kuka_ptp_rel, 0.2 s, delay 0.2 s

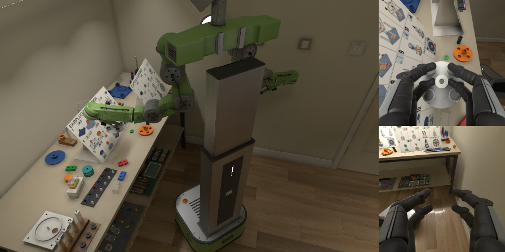R joints 88 7 58 11 104 -144 25, 264 -547 160, 67 51 -54, 60 -80 0, 40, tips 18 -28 147, 18 28 146, -18 28 146, -18 -28 147. L joints 59 -16 70 44 90 -134 43, 406 440 186, 45 -46 -76, -71 -70 0, 21, tips 18 18 147, 18 -19 147, -18 -20 147, -18 20 147. Torso joints 818. Base. Camera -859 670 1150, 66 -39 -64, -52 -86 -1

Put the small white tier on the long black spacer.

R: GRIP(40.4)
L: PTP_REL {A1 -0.63, A2 -0.90, A3 3.30, A4 1.65, A5 -2.69, A6 4.16, A7 7.03}
L: GRIP(21.2)
L: SET_middle({middle_x 0.0, middle_y 1.1, middle_z -0.8})
